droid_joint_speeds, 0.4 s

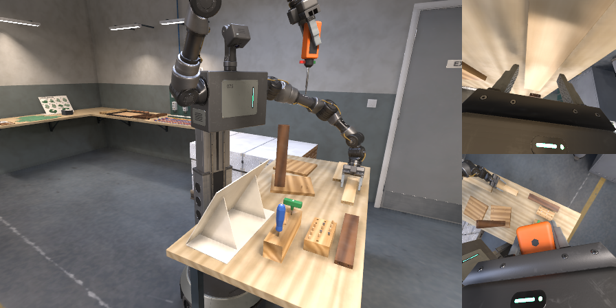R joints 147 8 -111 66 -70 57 101, 540 -37 734, 20 38 -90, 88 -47 0, 42. L joints 49 64 -93 56 -34 37 24, 446 555 33, 23 -50 -83, 91 41 0, 78. Torso joints 877. Base. Camera 1084 -772 636, -76 57 -30, 60 80 1

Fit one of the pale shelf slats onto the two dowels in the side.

[0.00, 0.00, 0.00, 0.00, 0.00, 0.00, 0.00, 0.71, -0.05, -0.08, -0.01, -0.13, 0.03, 0.04, 0.00, 0.29, 0.000, 0.000, 0.000, 0.000]
